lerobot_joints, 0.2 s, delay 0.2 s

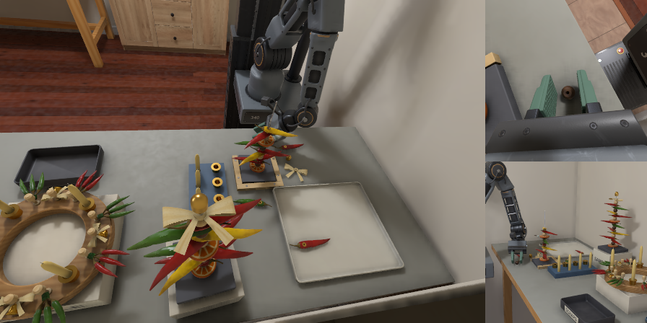R joints -13 25 140 -49 54 -16, 303 -61 825, -20 -67 -71, -96 29 0, 32. Torso joints 440. Base. Camera 854 -262 1392, -59 18 -78, 13 98 13
{"j1.pos": -13.1, "j2.pos": 24.7, "j3.pos": 139.8, "j4.pos": -49.3, "j5.pos": 53.7, "j6.pos": -16.5, "grip.pos": 34, "t1.pos": 439.8, "forward.pos": 0.0, "left.pos": 0.0, "turn_left.pos": 0.0}

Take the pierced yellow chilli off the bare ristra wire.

{"j1.pos": -13.3, "j2.pos": 11.2, "j3.pos": 140.8, "j4.pos": -43.9, "j5.pos": 62.2, "j6.pos": -27.2, "grip.pos": 34, "t1.pos": 439.8, "forward.pos": 0.0, "left.pos": 0.0, "turn_left.pos": 0.0}
